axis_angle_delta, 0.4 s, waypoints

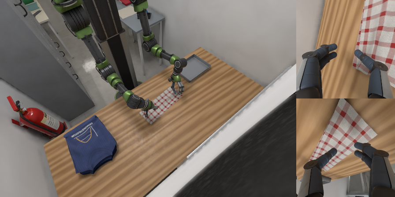R 575 -92 83, -14 22 -97, -64 -77 -9, 43, tips 0 -31 146, 12 29 147, -12 29 146. L 594 174 93, 66 -34 -67, -75 -18 -64, 43, tips 0 31 146, 12 -29 146, -12 -29 146. Base. Camera 1013 -329 1049, -46 25 -85, 58 81 -8

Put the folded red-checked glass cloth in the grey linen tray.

right position: -2.0 3.5 -1.0; rotation: -0.33 -0.43 0.84 12.9; gripper: 4.3; thumb: 0.0 0.0 0.0; index: 0.0 0.0 0.0; middle: 0.0 0.0 0.0
left position: 0.8 -3.9 -0.7; rotation: -0.19 0.46 0.87 28.8; gripper: 4.3; thumb: 0.0 0.0 -0.1; index: 0.0 0.0 0.0; middle: 0.0 0.0 0.0
base: 0.0 0.0 0.0
